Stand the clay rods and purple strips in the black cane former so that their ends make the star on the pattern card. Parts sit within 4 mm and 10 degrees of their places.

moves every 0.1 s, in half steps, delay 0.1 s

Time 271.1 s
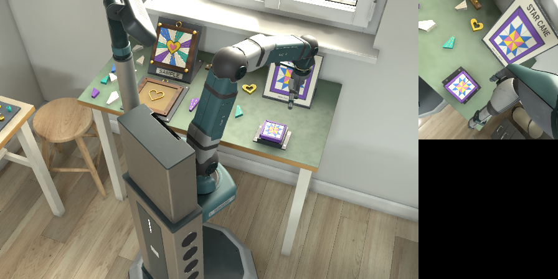C547 R574786558485580442520560577071t515488623i515604624m506543574e516701510

done
